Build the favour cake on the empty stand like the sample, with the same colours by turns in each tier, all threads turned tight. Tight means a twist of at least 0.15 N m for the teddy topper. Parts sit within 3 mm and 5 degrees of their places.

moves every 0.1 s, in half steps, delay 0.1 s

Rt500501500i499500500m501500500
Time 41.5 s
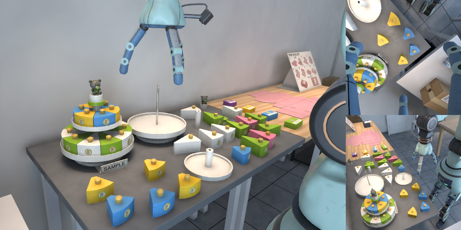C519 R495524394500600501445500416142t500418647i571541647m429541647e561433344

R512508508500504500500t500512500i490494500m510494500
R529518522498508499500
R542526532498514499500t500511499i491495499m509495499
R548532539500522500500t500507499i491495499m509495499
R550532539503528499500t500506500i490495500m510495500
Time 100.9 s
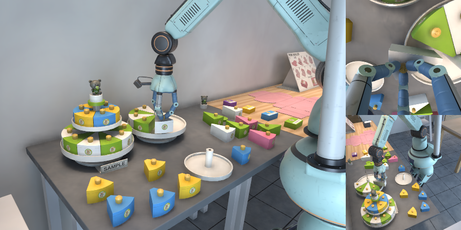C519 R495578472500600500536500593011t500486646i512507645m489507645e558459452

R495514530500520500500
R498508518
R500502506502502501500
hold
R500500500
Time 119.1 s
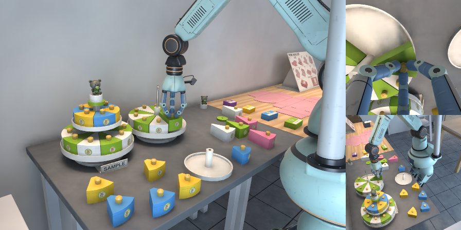C519 R504581485500600500504500400011t500486646i513507646m489506646e562458458

R498520499t500507497i490495495m509494495
R500516500t500502499i497498498m503498498
R500510500t500499500i501501500m499501500
Rt500497500i503502500m497502500
Rt500496500i504502500m496502500
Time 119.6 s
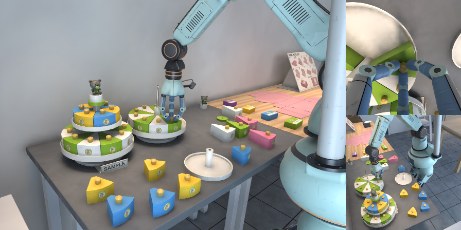C519 R504584485500600500503500400014t500484646i514508646m488507646e560460459

hold
Ri502501500m496502500
R500496500t500496500i503502500m495503500
R500480500
R503464503
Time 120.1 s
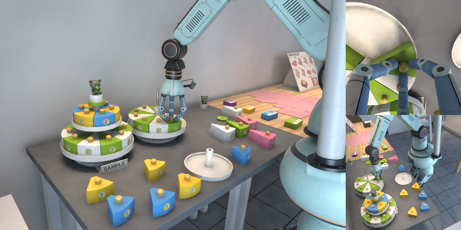C519 R504584485500600500503500400025t500479646i518510646m482510646e560460459

R515468513500506500500
R529484528500514500500t500499500
R548496547500534500500
R566502563500556500500i501501500
R571506567501568498500
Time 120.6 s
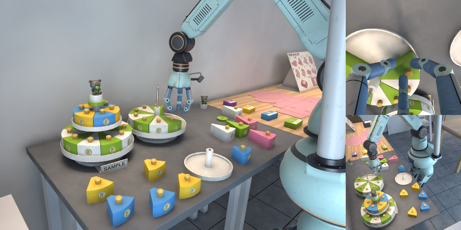C519 R512578493499600500484500401029t500477646i519511646m480511646e566456460

R568508564501572498500
R563508560500574500500
R558508554500574500500
R555508551501572498500
R553508551501572498500
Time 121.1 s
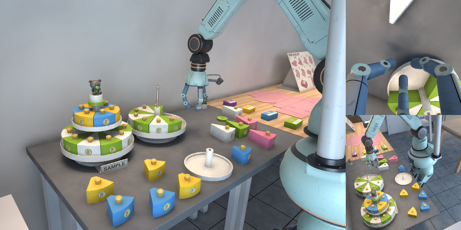C519 R530580510499600500425499434030t500477646i520512646m480511646e573455468

R553508551501574498500
R552508548501574498500
R550508548501572498500
R549508549500572500500
R551508550500574500500
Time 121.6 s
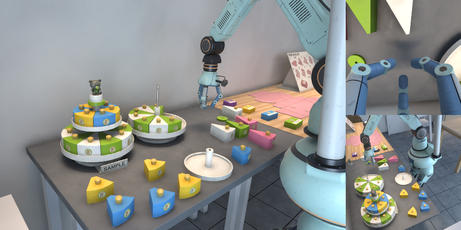C519 R544583524500600500400500500030t500477646i520512646m480511646e578457475

R552506548501572498500
R554506549501572498500
R553508551503574499500
R556508554503574499500
R557508556500572500500
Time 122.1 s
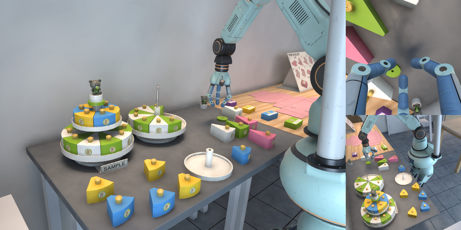C519 R559585538500600500424500565030t500477646i520512646m480511646e584460482

R563510560500572500500
R567510566501572498500
R576510571501566498500
R577510573500554500500
R566510563502530501500
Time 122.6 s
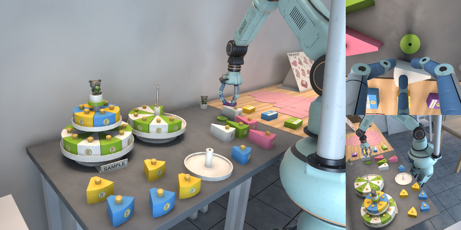C519 R578587556500600499480501598030t500477646i520512646m480511646e592466493

R550508548503510499500
R526504523
hold
R500500500
hold
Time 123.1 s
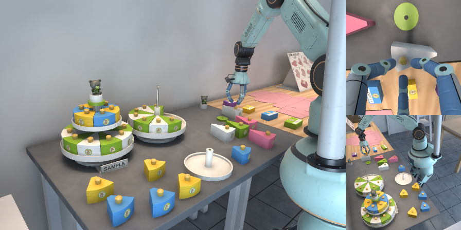C519 R587588565500600500488500599030t500477646i520512646m480511646e597471498

R500502500t500503500i497498500m502499500
R500516500t500503499i496498499m504498499
R500528500t500504500i497498500m503498500
R498528499t500504500i497498500m503498500
R498522499t500506501i497498501m503498501
R501514498t500504500i497498500m503498500
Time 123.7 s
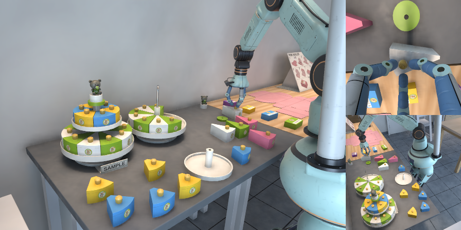C519 R586593565500600500488500599022t500481646i517510646m483509646e597473500

R500508500t500504500i496498500m504498500
Rt500503500i496498500m504498500
Rt500501500i499500500m501500500
Rt500504498i495497497m506497497
Rt500508495i490494493m511494493
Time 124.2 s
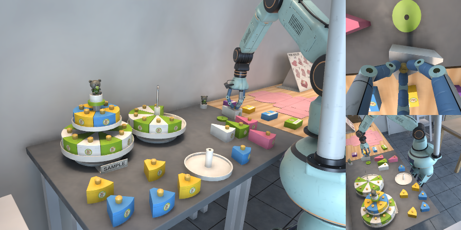C519 R586595565500600500488500599014t500486647i513508647m486508647e596474501

R500498500t500510494i487493492m513492492
R500486500t500509495
R495476496t500506498i493496497m507495496
R475474488500492500500t500505498
R450474478498482499500
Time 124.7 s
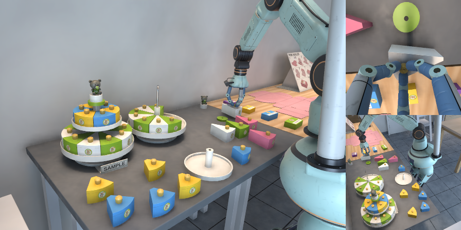C519 R585592564500600500488500599012t500487646i513507646m488507646e596473500

R424474467500464500500t500506497i492496496
R404476459500446500500
R399476455500436500500
R401478455499430502500
R404478459497426501500
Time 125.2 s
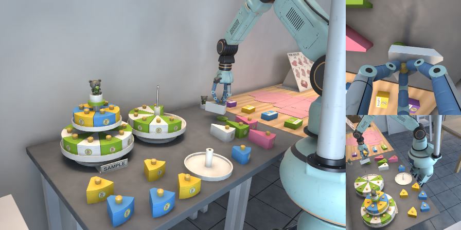C519 R562585554500600501445500584012t500487646i513507646m488507646e587467492

R408482460497426501500t500508497i490495495m510494495
R410482460499428502500t500509496i489494494m511493494
R410480459499426502500i488494493m511493493
R410480459500426500500t500509495
R404480459500426500500t500508496i490495494m510493494
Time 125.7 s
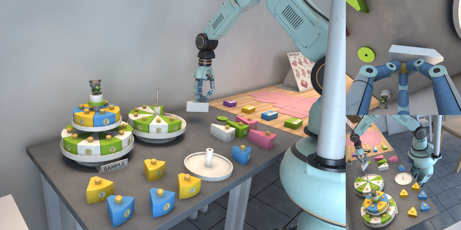C519 R537580542500600500404500528011t500487646i512507646m488507646e577466485

R400482453499430502500i489494494m511493494
R398486450499436502500t500509496
R403492448499448502500t500505497i493496496m507495496
R415502450500464500500
R438514457500480500500
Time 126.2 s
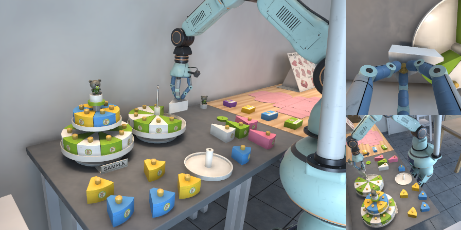C519 R510576528500600500405500470012t500487646i512507646m488507646e565468478

R465524466t500506497
R485516481
hold
hold
hold
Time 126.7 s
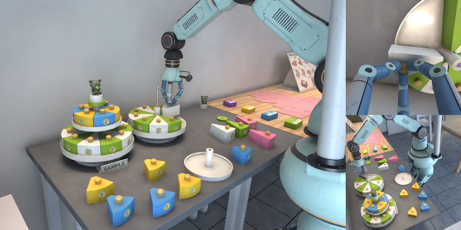C519 R503580522500600500406500465012t500486646i512507645m488507646e560471475

R495502496499504502500
R490504493500508500500
R490506493
R493508496500502500500
R497514497500502500500
